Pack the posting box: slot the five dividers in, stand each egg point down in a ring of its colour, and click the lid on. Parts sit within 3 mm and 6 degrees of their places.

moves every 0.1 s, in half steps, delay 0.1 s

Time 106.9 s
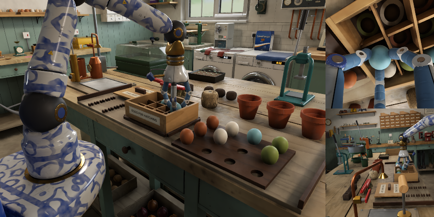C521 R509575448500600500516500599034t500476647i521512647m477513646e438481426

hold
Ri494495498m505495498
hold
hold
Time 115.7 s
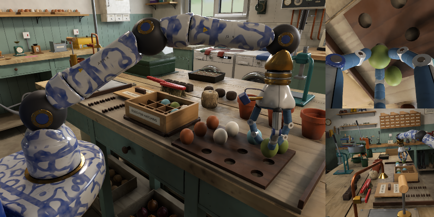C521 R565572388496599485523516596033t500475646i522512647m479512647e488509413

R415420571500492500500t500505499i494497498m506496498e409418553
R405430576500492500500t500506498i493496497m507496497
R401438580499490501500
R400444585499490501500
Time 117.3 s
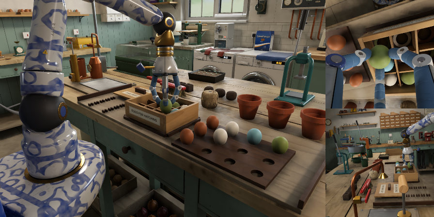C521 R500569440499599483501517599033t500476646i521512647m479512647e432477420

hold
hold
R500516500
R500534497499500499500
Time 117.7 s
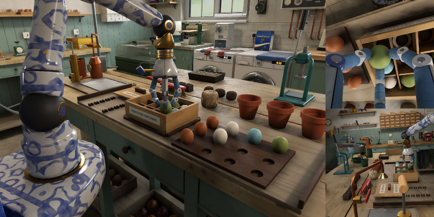C521 R500570440499599484501516599033t500476646i521512647m479512647e432477421

R500538497
R500528500
R500516500
hold
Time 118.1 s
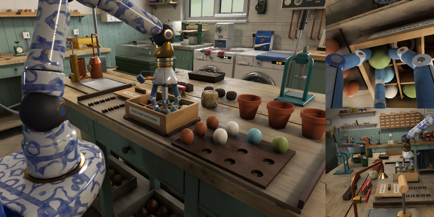C521 R500576440500599483501517599033t500476647i521512646m479512646e433478424

hold
Rt500504498i495498498m505496498
Rt500501499i498499499m502499499
Rt500499500i501500500m499500500
Rt500499500i501501500m499501500
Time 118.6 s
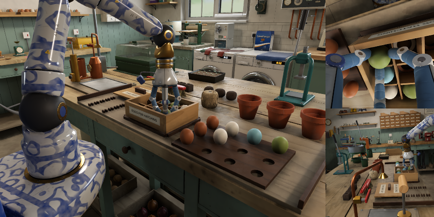C521 R500576440500599483501517599034t500474646i522512646m479512646e433478424

Rt500499500i502501500m498501500
hold
R500498500
R500486500
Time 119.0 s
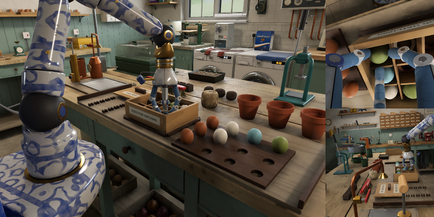C521 R500576440500599483501517599036t500473646i523512646m478513646e433478424

R500472500m499501500
R500466500
R500470500
R501480499
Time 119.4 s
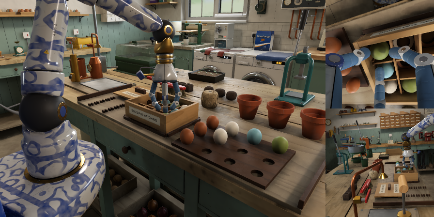C521 R499571440500599483501517599038t500473646i524513646m477513646e432477420

hold
R500500500i500501500
hold
R501498499t500497500i503502500m497502500
R515490489501510499500t500491500i508505500m492504500
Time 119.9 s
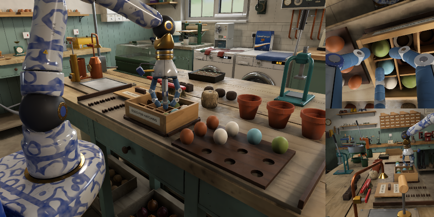C521 R500569440500599483501517599038t500473646i524514646m477514646e432477420

R533484478504522496500t500490500m492505500
R555488463507538493500m494503500
R571498451509550492500
R579508445509558492500e549526536
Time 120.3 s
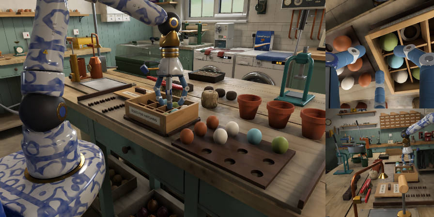C521 R508567434500599486521513597057t500463647i531518646m469518646e436478422

R580514443508560494500e557532538
R580514443508560494500e565534529
R580516443511560494500e571534520
R580518443510560495500
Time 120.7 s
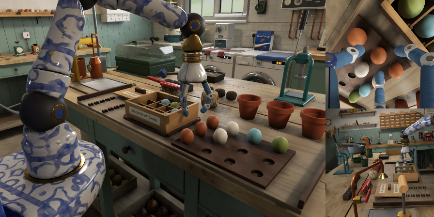C521 R525570423499600493560506579058t500463646i531518646m468518646e450486429

R576516448508558497500
R564514455508544497500
R546512466505530497500
R523506483
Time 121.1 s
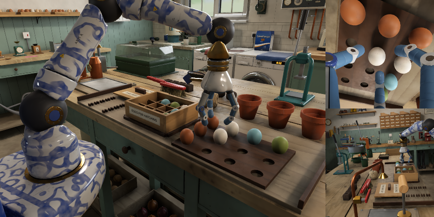C521 R540573413499600499585501553058t500463646i531518646m468518646e464493428

hold
hold
hold
R500516497t500503500i498499500m502499500
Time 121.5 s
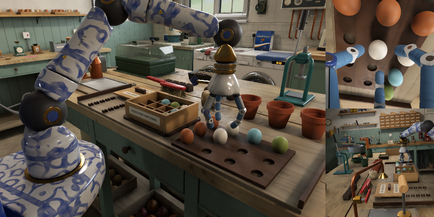C521 R541573412500600500587500550058t500463646i531518646m468518646e465493428

R498534493t500505500i496498500m504498500
R500540494
R500532497t500505500i497498500m504498500
R499518499t500505500i497498500m504498500
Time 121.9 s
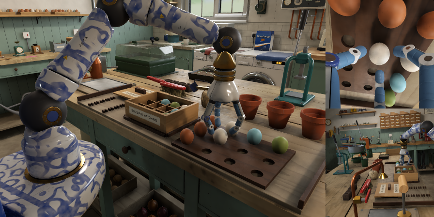C521 R542580411500600500587500550050t500467646i528517646m471516646e466495429

R499508499t500505500i497498500m504498500
Rt500505500i497498500m504498500
R500500500500502500500t500505500i497498500m504498500
Rt500505500i497498500m504498500
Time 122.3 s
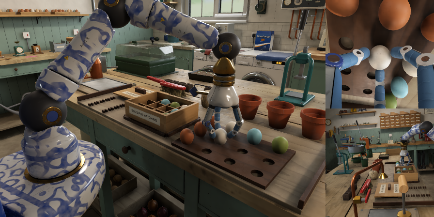C521 R541581411500600500587500550039t500474646i525514646m476514646e467495429

Rt500505500i497498500m504498500
Rt500499500i497498500m499500500
Rt500501500i500500501m501499500
Rt500505498i497498499m505496498
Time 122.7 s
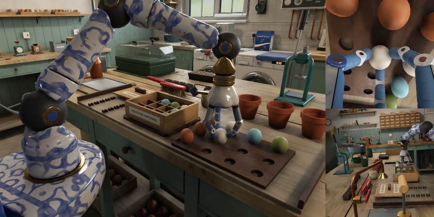C521 R541581411500600500587500549036t500476647i522513646m477514647e466495429

Rm507496497
Ri496497498m506496498
Ri496498498
hold
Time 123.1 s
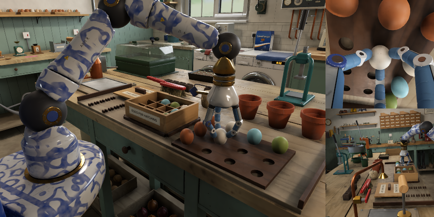C521 R541581411500600500587500549034t500477647i522512646m478513647e466495429

hold
R497472503
R488444511500504500500e475482501
R459424531500516500500e444468506
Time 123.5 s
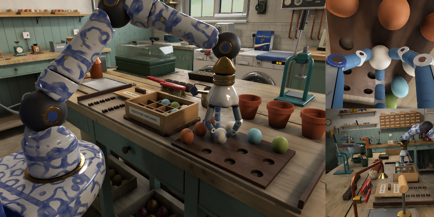C521 R541578412500600500587500549034t500477647i522513646m478513647e464493429

R431418553500528500500e414458509
R410422567500534500500t500505498i495497498m507496497e397452504
R402430573500536500500t500506498m508495497e392456500
R399438576500536500500i494497498
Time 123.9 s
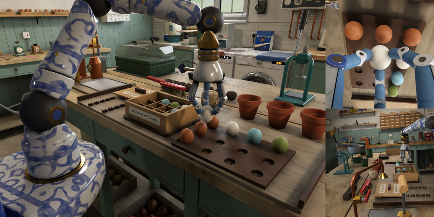C521 R526562422501600500595499531034t500477646i522513646m478513647e444484430

R397446579499536501500
R393460581500536503500e402482490
R393482581500536503500e405496504
R403528572500536503500
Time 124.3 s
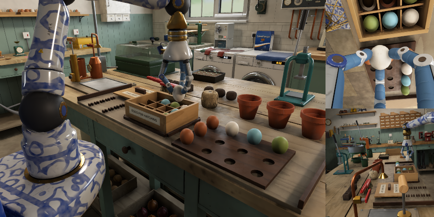C521 R505553438500600500600500506033t500477646i522513646m478513647e423479428

R421570558499534501500
R452584535500526500500
R480574514501518501500
R496544502
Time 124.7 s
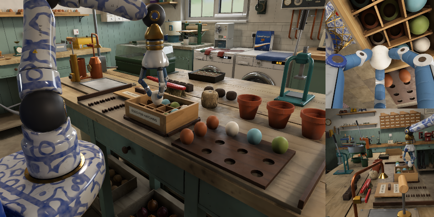C521 R491566449500600499599500485033t500477646i522513646m478513647e414483434

hold
R497500500500500500500
R500498500t500504499i496498499m505496498
R500502500
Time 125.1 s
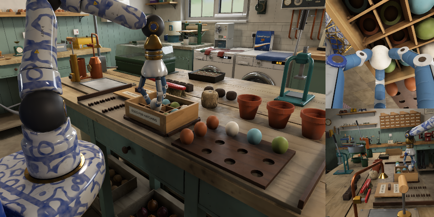C521 R490570449499600499598501482033t500477646i522513646m478513647e415484435

R499516499503500500500
R496532499506500500500
R499536499506500500500
R500528500t500505498m506496498
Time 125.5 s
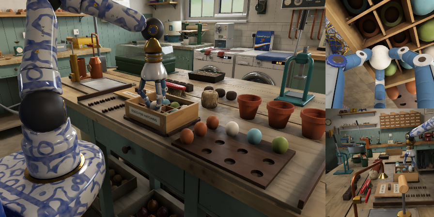C521 R490574449499600501598501482034t500477647i522513646m478513647e416484435

R500514500i495497498m507496497
R500504500t500506498i494497498m507495497
Rt500505498i495497498
Rt500504499i496498499m505496498
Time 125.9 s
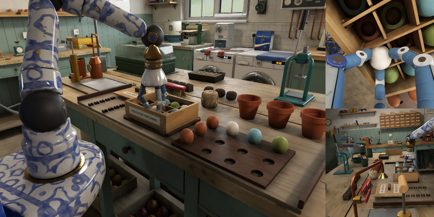C521 R490577449499600502598501482033t500477647i522513646m478513647e417484435

Rt500503499i497498499m504497499
Rt500501500i499499500m501499500
Rt500499500i501500500m499500500
Ri501501500m499500500
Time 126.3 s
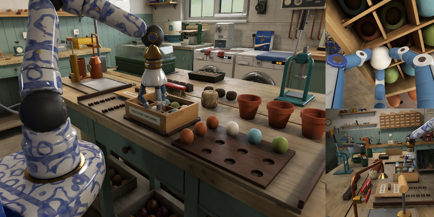C521 R490577449499600502598501482035t500477647i523513647m477514647e417484435

Rt500498500i502501500m499501500
Rt500498500i501501500m499501500
Rt500498500i499500500m500500499
hold
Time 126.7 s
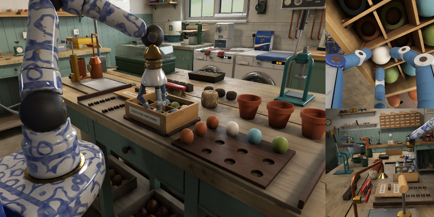C521 R490577449499600502598501482037t500475647i524514647m476514647e417484435

Rt500499500
Rt500499500
R500498500
R500486500
R500472500t500499500i501500500e490498496
R499466499
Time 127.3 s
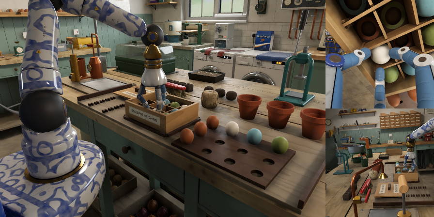C521 R490575449499600502598501482037t500474647i522513646m477514646e416483435

R500470500
R500482500
R500492500
hold
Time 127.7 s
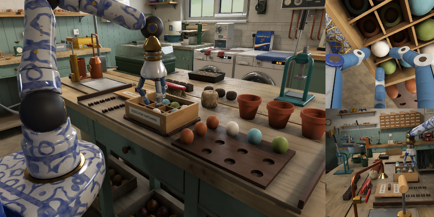C521 R490570449499600502598501482038t500473647i523513646m477514646e414483434

R500500500
R504502501
R517510508501500493500
R532516515501500484500
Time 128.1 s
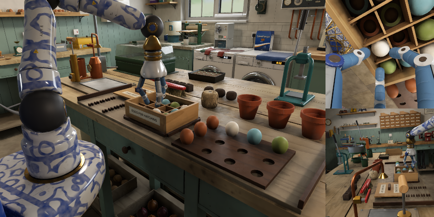C521 R491570449500600502598501482038t500473647i523513646m477514646e415483434

R535520518500500482500
R532520518501500484500
R520516510501500490500
R509510502
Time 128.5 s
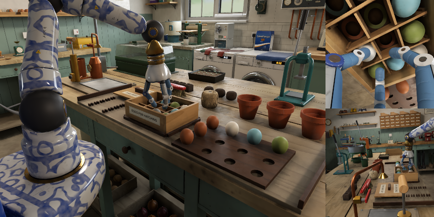C521 R498574453511599502598490482038t500473647i523513646m477514646e416486438

R500508497
R497506495
R497502492
R497498489
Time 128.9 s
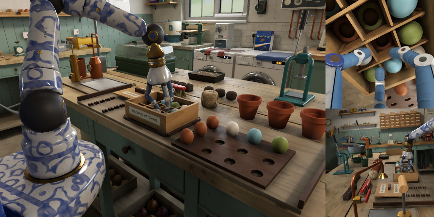C521 R498576452512599503598489482037t500474646i523513646m477514646e416485438

R496498486t500498501
R496498486t500497501
R496500486t500496501
R496500486
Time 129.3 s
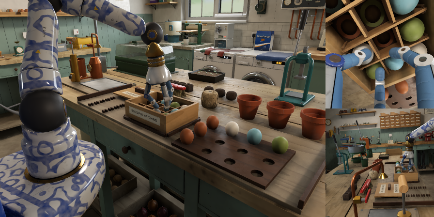C521 R497575450512599503598489482036t500475646i523513646m477514646e415484436

R498502493t500495502
R500502500t500496502
R502500504t500496502
R500496503
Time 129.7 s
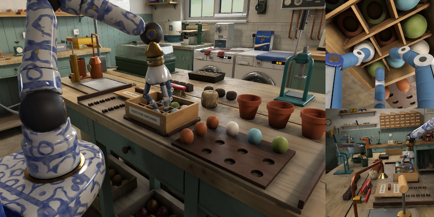C521 R497574449511599503598489482038t500473646i523513646m477514646e415484436

R499490501t500497501
R493482502t500499500
R487478502t500502499
R483480504t500503499
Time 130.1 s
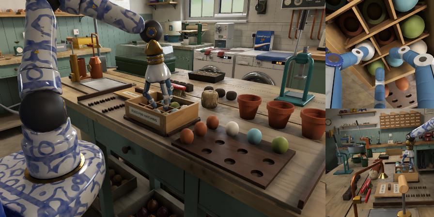C521 R496572450512599503598489482040t500470648i523513646m477514646e413484435

hold
hold
R500500500
hold
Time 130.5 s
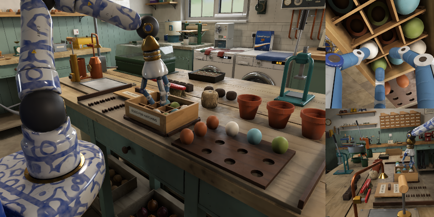C521 R494570450512599503598489482038t500473647i523513646m477514646e411483434

R503498494t500497500i503502500m497501501
R518492471500496503500t500492500i508505500m492504501
R534486442499494504500t500491500i508505500m492504500e537486482
R552490409496490507500e561484477
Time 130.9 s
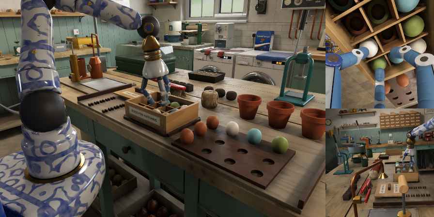C521 R496569446510599503598490484049t500467647i528516647m472516647e415482432

R563498390495486509500m497502500e582484471
R570506377495484512500e595490472
R567512380496484510500e595502483
R553522405496488507500
